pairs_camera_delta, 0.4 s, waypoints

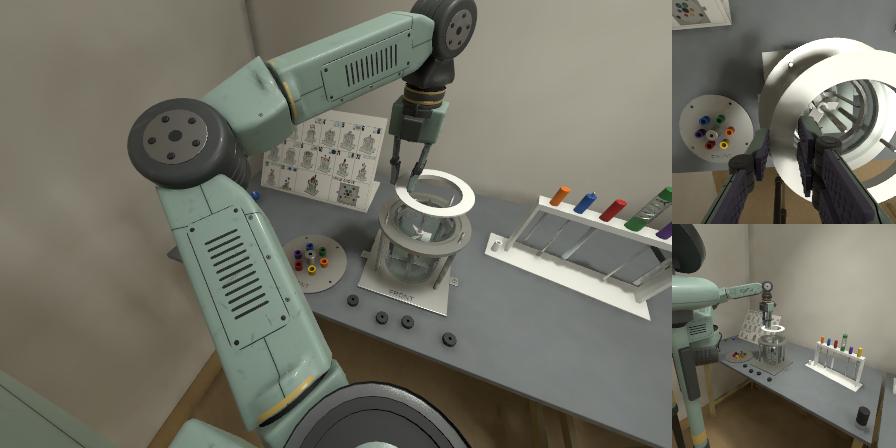R 141 -96 516, -1 71 70, 89 32 -31, 25. Base. Head 22 45. Camera 1352, 0 -71 -70

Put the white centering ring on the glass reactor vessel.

position x=+0 y=+27 z=+27 rotation rx=-0.1 ry=+0.6 rz=+0.0 grip=-25 | base forward=+0 left=+0 turn_left=+0.0
